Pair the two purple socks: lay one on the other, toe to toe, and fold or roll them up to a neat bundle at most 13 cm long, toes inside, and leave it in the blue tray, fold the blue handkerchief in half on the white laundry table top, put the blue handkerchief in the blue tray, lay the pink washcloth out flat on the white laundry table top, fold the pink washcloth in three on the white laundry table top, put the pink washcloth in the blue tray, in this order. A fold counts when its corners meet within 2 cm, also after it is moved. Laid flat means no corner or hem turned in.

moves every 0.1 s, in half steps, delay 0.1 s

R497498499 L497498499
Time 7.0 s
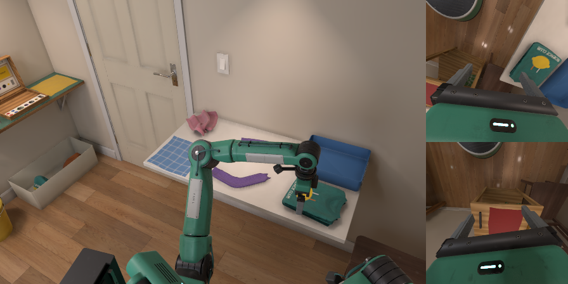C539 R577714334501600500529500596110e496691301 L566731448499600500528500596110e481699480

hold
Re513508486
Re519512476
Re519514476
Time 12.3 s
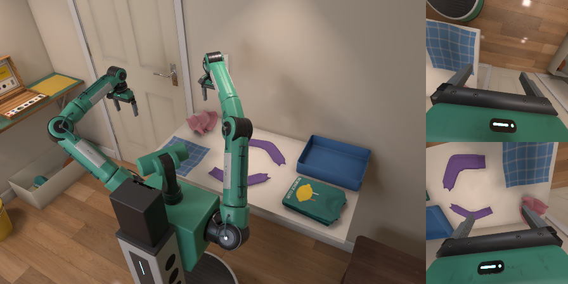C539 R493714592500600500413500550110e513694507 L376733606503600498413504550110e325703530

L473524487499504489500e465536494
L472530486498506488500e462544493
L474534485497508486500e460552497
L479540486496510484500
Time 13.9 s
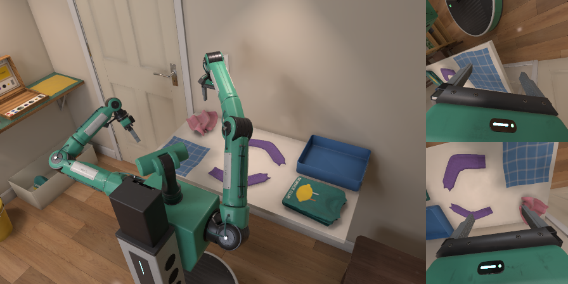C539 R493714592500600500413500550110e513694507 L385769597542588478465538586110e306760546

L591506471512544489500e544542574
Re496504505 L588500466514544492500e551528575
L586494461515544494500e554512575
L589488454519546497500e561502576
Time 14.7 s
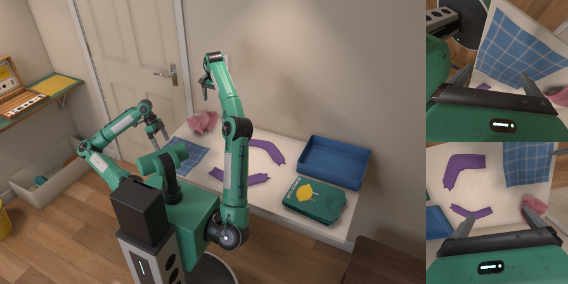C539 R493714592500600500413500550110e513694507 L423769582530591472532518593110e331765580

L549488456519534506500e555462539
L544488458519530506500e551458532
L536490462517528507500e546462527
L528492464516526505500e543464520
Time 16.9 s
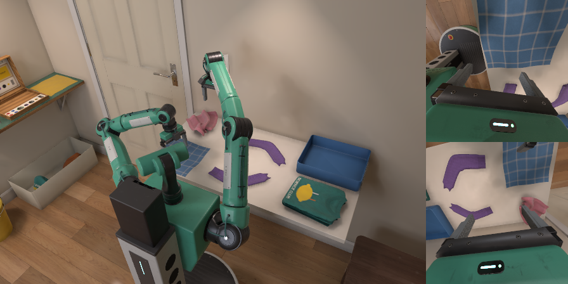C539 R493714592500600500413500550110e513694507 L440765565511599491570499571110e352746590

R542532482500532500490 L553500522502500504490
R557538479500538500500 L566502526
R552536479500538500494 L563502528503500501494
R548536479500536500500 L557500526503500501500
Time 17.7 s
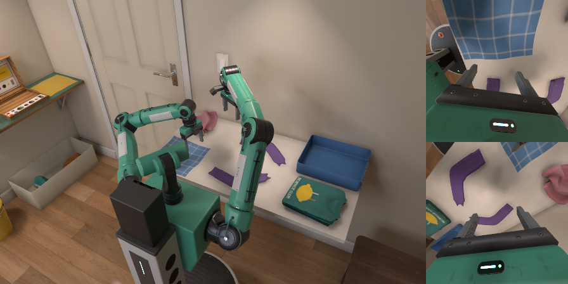C539 R514730585500600500451500587084e534689494 L465766577507600493570500571084e377743598

R548536479500536500494e555512484 L560502527503500501494
R550536480500538500500e554516487 L560500527504500503500e553482501
R552538479500538500495e554520487 L560500527504500503495e547466495
R550538480500536500500e546516484 L560500527e549472494
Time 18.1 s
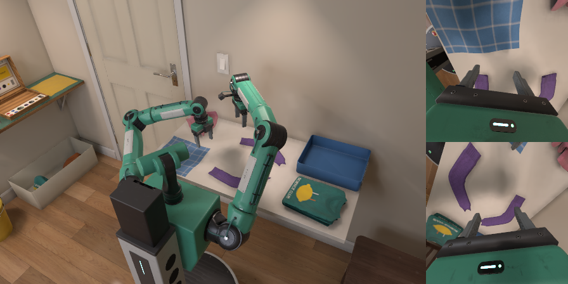C539 R525739581500600500477500597073e545691490 L478767584505600494571501571073e388739598

R549536481500536500495e543516484 L560500527503500501495e554486498
R549536481500538500500e544518485 L560500527503500501500
R550538480500538500495e550524487 L560502527504500503495
R550538480500538500500e550526487 L560502527
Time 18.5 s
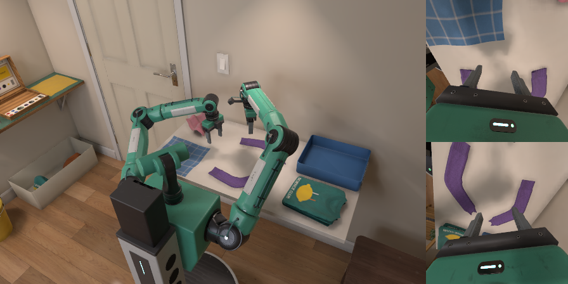C539 R536747577500600500505500600063e555695486 L491768590503600496570501571063e400737598

R550536480500536500494e550530487 L560500527503500501494
R549536481499536498500e543526486 L558500528503500501500
R549536481501536497495e538524486 L558500528504500503495
R546538480500538500500e540528485 L558500528
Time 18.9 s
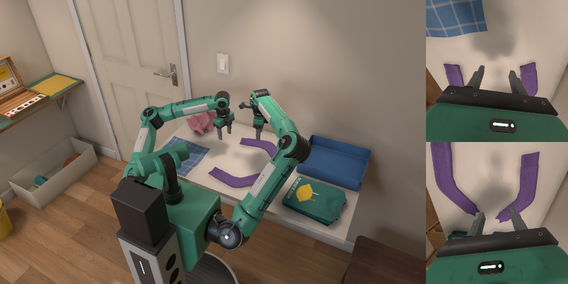C539 R547756574500600500532500595052e565700482 L503768597501600497571501571052e413736596

R548538479500538500495e543534486 L560500527503500501495
R549536481500536500500e538530486 L560500527503500501500
R549536481500536500495e535528486 L558500528504500500495
R549536481500538500500e535530486 L556500529505500502500
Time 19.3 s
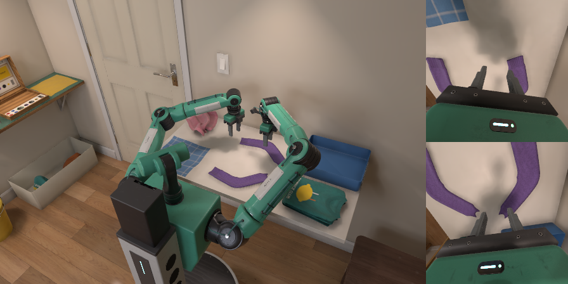C539 R557764570500600500557500582042e573706478 L516769603500600498571501571042e427736592

R545534483499534498500e537538489 L553500526
R526522489499520498500e525530496 L533500514
R507506496500508500500 L510500506
hold
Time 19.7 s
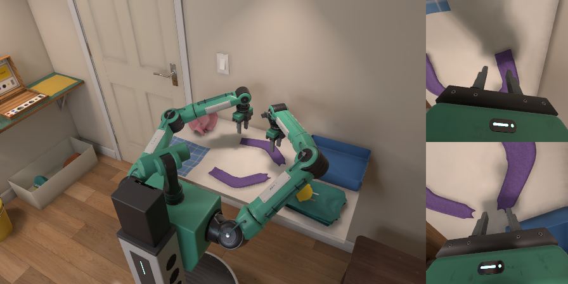C539 R564770567500600500570500571042e579711476 L524770607499600500571501571042e436736588

L495496498
hold
hold
L497498499
R496496497
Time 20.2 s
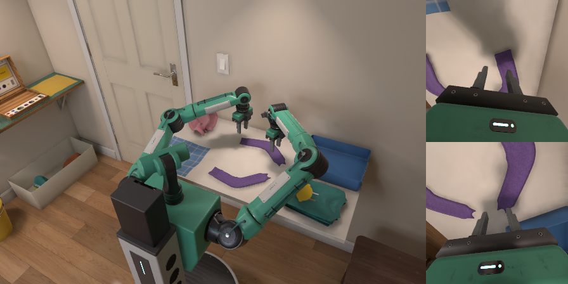C539 R564769568500600500570500571042e579711476 L524769607500600500571500571042e436736589

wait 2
L497498499
hold
R500518500 L497518499
R507554501 L498554501500498500500
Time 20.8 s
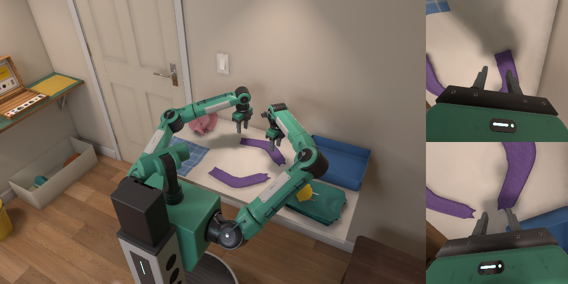C539 R564769567500600500570500571042e579711476 L524769607500600500571500571042e436736589

R512580501500502500500 L499580503
R512584501500504500500 L502586504e494540514
R506566499e520536512 L500566500e497532511
R500542500e519534510 L497542499e500524504
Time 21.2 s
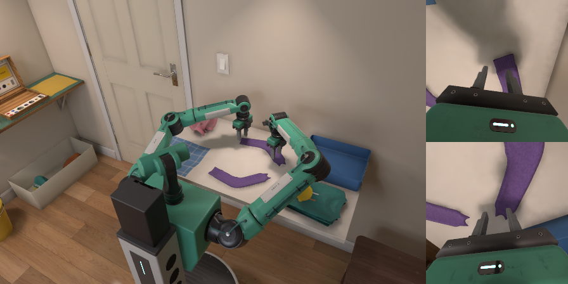C539 R566786568500600499572501570042e583718477 L524786608499600500570501572042e434745592

R497528499e514528509 L497528499
R497526499 L497524499
R497518499 L497518499
R497508499 L497510499
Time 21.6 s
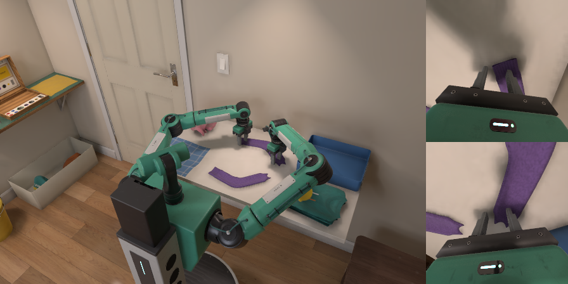C539 R566793568500600500572500570042e586722478 L524793608499600500570500572042e433747593

L499500498
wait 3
L497500499
L497502499
hold
L499502498
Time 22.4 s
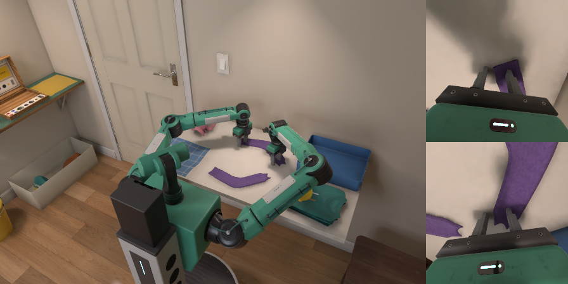C539 R566793568500600500572500570042e586722478 L524794608500600500570500572042e433748593

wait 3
L497504499
hold
hold
R501502502500500500490 L501504502498500501489
R505502504500500500480 L505502504498500501480
R506502506 L506502506
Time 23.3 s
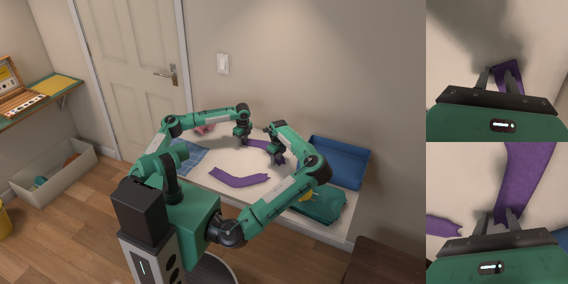C539 R567793568501600501572499569022e586722478 L525794608500600500570500572022e434748593

R503502505498500501490 L503504505500500500490
R505502504 L504504507
R505502504498500501494 L504502507500500500494
R506502506500500500494 L506504508500500500494
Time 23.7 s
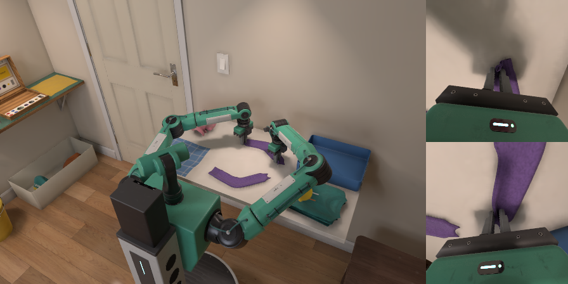C539 R568793570500600500572500569004e585723479 L526794610500600500570500572004e436748593

R506502506 L506504506
R505502504 L503502505
R505498504 L504500507
R506484508 L507486510
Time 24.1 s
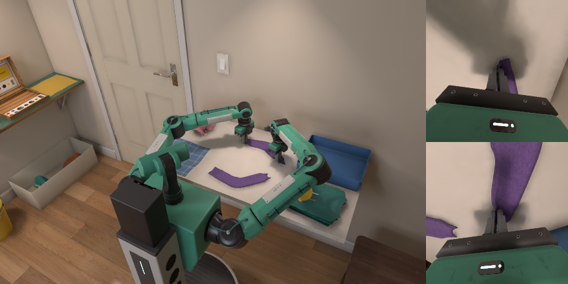C539 R569793571500600500572500570004e585723480 L527794611500600500570500572004e437748592

R512466514 L514468513
R513444516 L517446514
R512434514500498500500 L516434509501498502500
R501442497500494500500e488482502 L500442487501494502500
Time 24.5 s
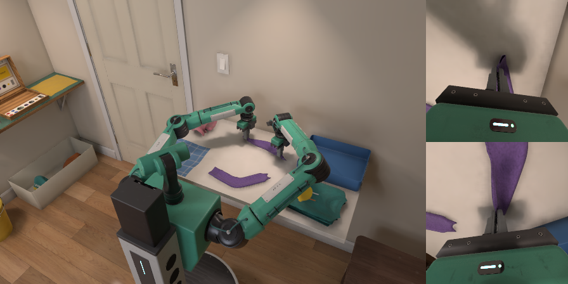C539 R572783574500600500572500570004e583721481 L531784614499600500569501572004e444744588

R488456477500490500500 L483456459502490499500e479474502
R475468457499486498500 L461470432501486497500e451478519
R463478443499482498500 L448480412499482498500e441482525
R459484436500482500500 L444486403497482499500e442488522
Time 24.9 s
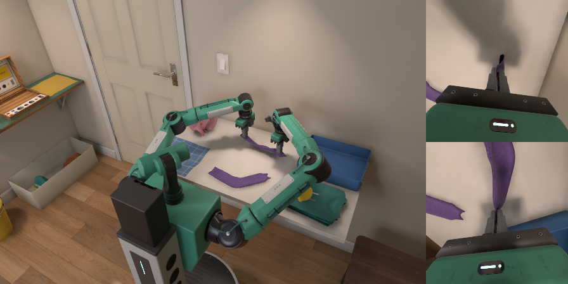C539 R568776566501600500564500577004e584717474 L525777601500600500562500579004e434739590

R461484435500482500500 L444486403497482499500e450490518
R461484435498482501500 L444486403498482501500e454486511
R459484436498482501500 L443486401498482501500e461484507
R459484436500480500500 L443486401498482501500e466482505
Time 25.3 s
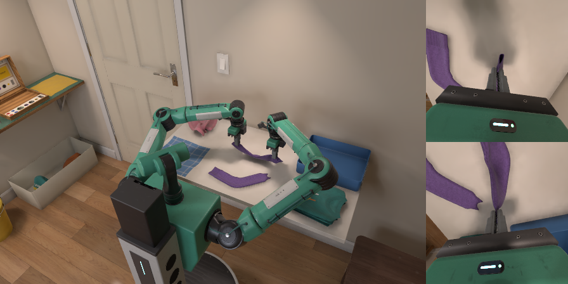C539 R560773552500600500553500585004e587715463 L513774580500600500551500586004e424735593

R459484436500482500500 L443486401497482499500e470482503
R459484436498482501500 L443486401497482499500e474478498
R459484436498482501500 L443484401498482501500
R459482436500482500500 L444486403498482501500
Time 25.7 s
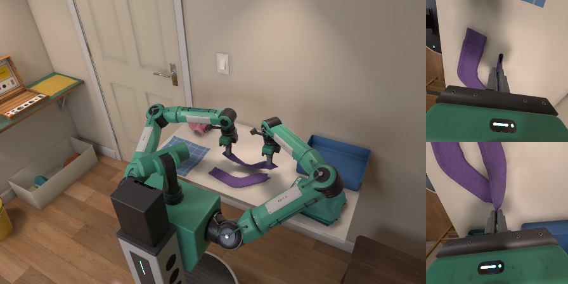C539 R551770538500600500541500591004e588715453 L502771559500600500539500592004e417730593

R459482436500482500500 L445486402498482501500
R459484436498482501500e502498465 L443484401497482499500e490466485
R460484438498482501500e499496464 L443484401497482499500e491460482
R459484436500482500500e500500466 L443484401500480500500e495458478
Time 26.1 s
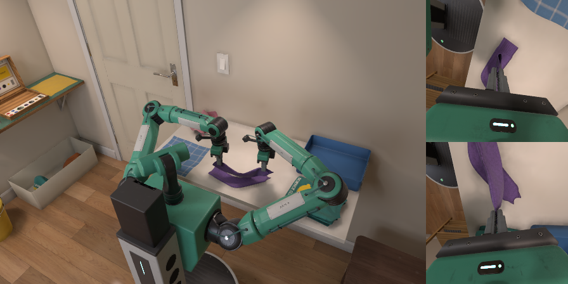C539 R543766525500600500528499596004e589715444 L490767538500600500526500596004e415722590

R462486441500482500500e502502470 L449488409498482501500e501460477
R476490463 L467492443498490501500e501478486
R489496488498496501500
hold
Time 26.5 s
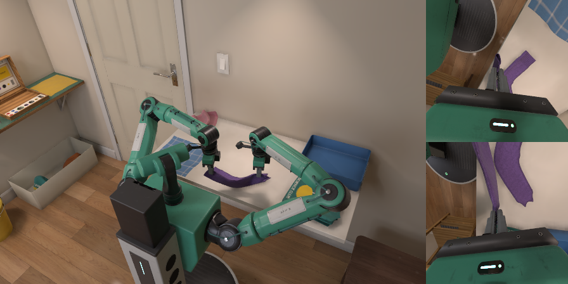C539 R538765516500600501520499598004e589715440 L484766525500600500518500598004e415716586

hold
L498498496
hold
hold
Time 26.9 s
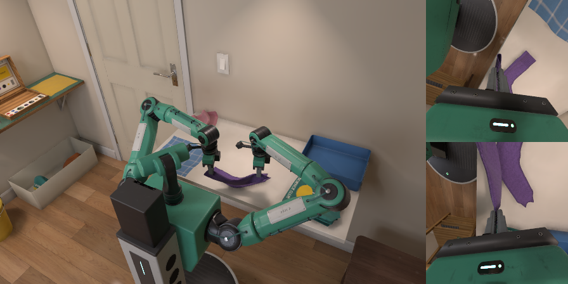C539 R538765516500600500520500598004e589715440 L484766525500600500518500598004e415716586

hold
hold
R504520525 L504522525
R509542550 L509544550
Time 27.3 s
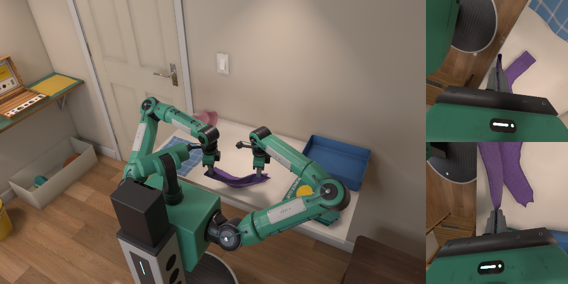C539 R538765517500600500520500598004e589715440 L484766526500600500519500598004e415716586

R512556564 L510554565
R512552560e500504555 L510550561499500498500
R510550553494500501500e495502559 L509548554493500499500
R510548552488500502500 L507548551488500502500
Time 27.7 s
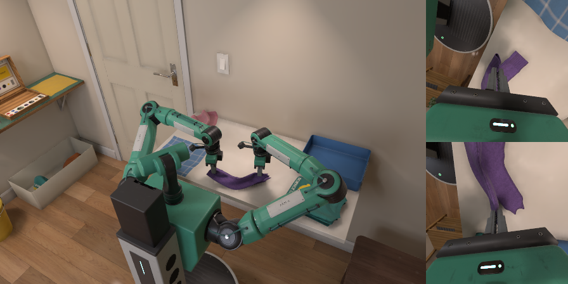C539 R541777530500600499520501598004e590717450 L486778539500600498518502598004e412726592

R511548551484500504500 L507548551484500504500
R511544546484500504506 L505544547482500505506e480552522
R509534538486500503500 L506534540486500503500
R505524531489500501525 L504524532489500501520
